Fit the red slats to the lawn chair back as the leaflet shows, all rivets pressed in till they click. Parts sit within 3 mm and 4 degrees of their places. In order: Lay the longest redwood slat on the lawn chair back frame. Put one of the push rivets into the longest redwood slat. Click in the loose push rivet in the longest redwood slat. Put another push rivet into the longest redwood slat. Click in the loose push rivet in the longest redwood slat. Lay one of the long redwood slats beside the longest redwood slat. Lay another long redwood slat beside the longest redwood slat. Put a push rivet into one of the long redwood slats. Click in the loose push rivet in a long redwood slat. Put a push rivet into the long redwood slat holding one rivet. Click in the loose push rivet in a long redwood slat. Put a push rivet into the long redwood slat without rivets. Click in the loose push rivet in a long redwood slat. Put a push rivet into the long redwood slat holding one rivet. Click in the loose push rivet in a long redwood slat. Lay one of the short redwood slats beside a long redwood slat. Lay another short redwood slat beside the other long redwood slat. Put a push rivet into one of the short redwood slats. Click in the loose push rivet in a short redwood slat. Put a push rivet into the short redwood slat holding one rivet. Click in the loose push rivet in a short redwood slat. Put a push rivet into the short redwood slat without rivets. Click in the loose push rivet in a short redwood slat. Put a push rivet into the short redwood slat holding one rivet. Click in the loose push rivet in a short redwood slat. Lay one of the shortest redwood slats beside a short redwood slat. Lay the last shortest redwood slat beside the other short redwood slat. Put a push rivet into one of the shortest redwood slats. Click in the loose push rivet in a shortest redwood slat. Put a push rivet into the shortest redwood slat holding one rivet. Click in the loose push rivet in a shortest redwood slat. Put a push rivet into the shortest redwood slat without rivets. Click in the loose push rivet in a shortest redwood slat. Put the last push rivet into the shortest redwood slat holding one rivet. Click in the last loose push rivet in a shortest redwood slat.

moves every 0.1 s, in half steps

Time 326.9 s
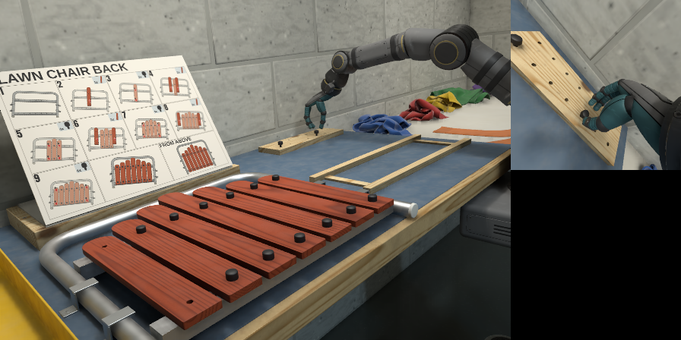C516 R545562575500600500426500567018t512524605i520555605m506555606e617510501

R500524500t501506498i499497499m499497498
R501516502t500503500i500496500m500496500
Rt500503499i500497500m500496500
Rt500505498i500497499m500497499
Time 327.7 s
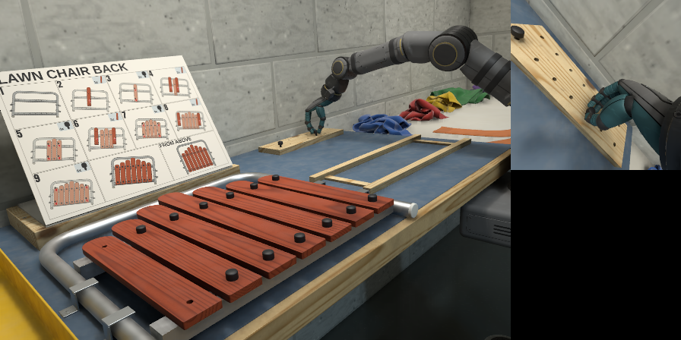C516 R544566575500600500426500567009t513530603i520551605m506551605e617510501

hold
R500498500
R500488500
R500476500
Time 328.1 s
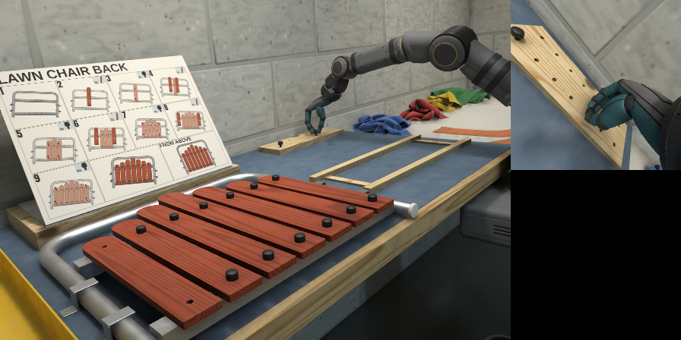C516 R544565575500600500426500567009t513530604i520551605m506551605e617510501

R503458501
R503442501
R503426501
R500418500
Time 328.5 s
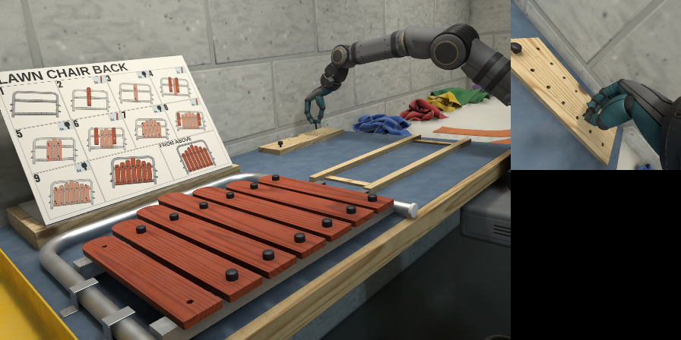C516 R544556575500600500426500567009t513530604i520551605m506551605e617509501

R500438500
hold
R501488502
hold
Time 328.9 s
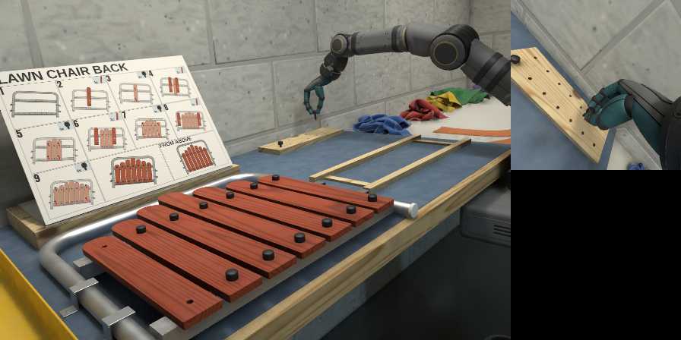C516 R544550575500600500426500567009t513530604i520551605m506551605e618510502

hold
hold
R499496489
R499494474
R494492445m499495498
